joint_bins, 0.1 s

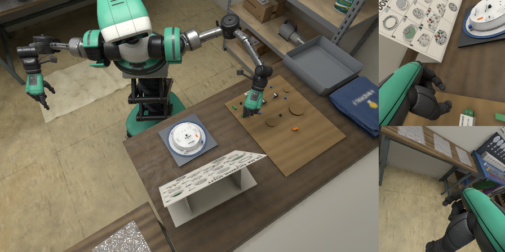R joints 122 105 -69 129 -85 87 -155, 398 -382 1013, 0 0 -100, 100 1 0, 55, tips 15 -1 125, 15 94 125, 6 43 74, -10 40 66, -22 39 60. L joints 70 112 -58 93 130 -60 -47, 425 564 901, 1 -1 -100, -92 39 -1, 12, tips 15 -28 125, 15 -66 126, 7 -43 74, -10 -40 66, -21 -39 60. Torso joints 134. Base. Camera 1056 301 1870, -50 -2 -87, 1 100 -3

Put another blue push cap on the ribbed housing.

128 128 128 128 128 128 128 145 128 128 128 128 128 128 128 128 128 128 128 128 128 128 128 130 126 125 113 132 120 115 32 128 128 128 128 128 128 128 128 128 128 128 128 128 128 128 128 128 128 128
